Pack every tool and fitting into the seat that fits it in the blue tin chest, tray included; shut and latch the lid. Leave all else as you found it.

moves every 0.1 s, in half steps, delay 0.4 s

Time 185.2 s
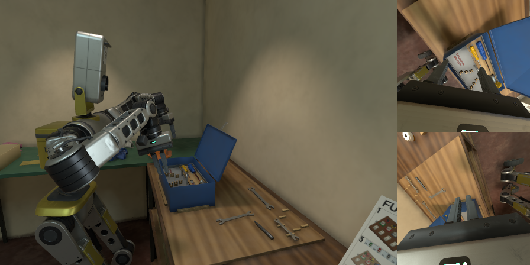C513 R471577434526597503404526489013e433548368 L458577553526597503588478459070e400532608

B500500551
B500500555
B500500560
B500500564
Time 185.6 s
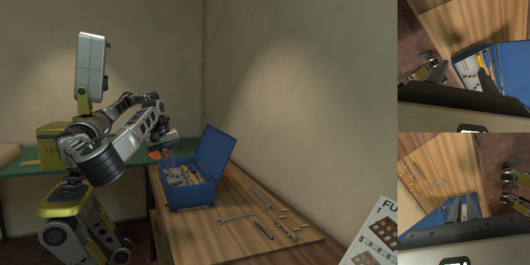C513 R476577444525597506406526479013e443548374 L450577561525597505592478469070e389532610

L498500501 B500500568
B500500571
B500500574
R501500502 B500500577
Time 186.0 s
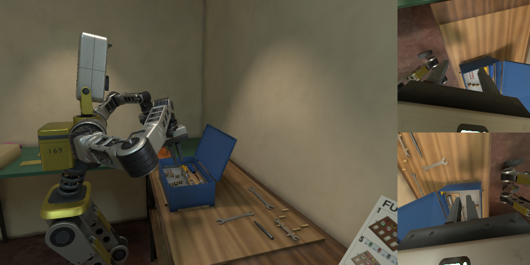C513 R481577463524597510411526463013e461548387 L435577574524597510596478486070e367532611

B500500579
R498500501 B500500581
B500500582
B500500583
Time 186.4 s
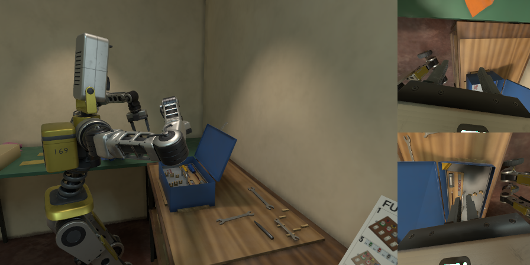C513 R483577488521597515421526444013e480548409 L413577585521597515597478508070e339532607

B500500584
B500500584
B500500583
B500500582
